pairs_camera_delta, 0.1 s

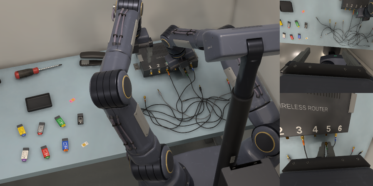R 190 -89 1943, 31 57 76, 89 -45 -2, 8. L -28 -105 1553, 1 66 75, 97 -19 15, 110. Camera 1446, -1 -66 -75

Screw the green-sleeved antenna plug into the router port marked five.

R: position x=-2 y=-2 z=+4 rotation rx=+3.0 ry=+8.6 rz=-2.3 grip=-8 | L: position x=+0 y=+0 z=+0 rotation rx=+0.1 ry=+0.0 rz=+0.0
